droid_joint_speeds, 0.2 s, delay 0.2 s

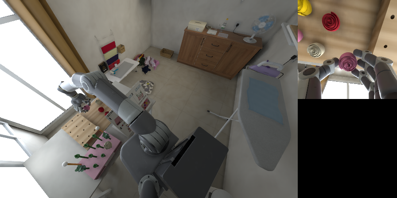R joints -6 68 21 59 -42 67 -101, 750 197 875, 1 0 -100, -34 94 0, 49, tips 0 -35 176, 30 24 177, 0 38 179, -30 23 177. Torso joints 837. Base. Camera -8 106 1695, 41 -40 -82, -70 -71 0

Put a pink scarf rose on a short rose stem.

[0.05, -0.52, 0.19, 0.70, -0.01, -0.12, -0.25, 0.77, 0.000, 0.000, 0.000, 0.000, 0.000, 0.000, 0.000, 0.000, 0.000, 0.000, 0.000, 0.000, 0.000, 0.000, 0.000, 0.00]
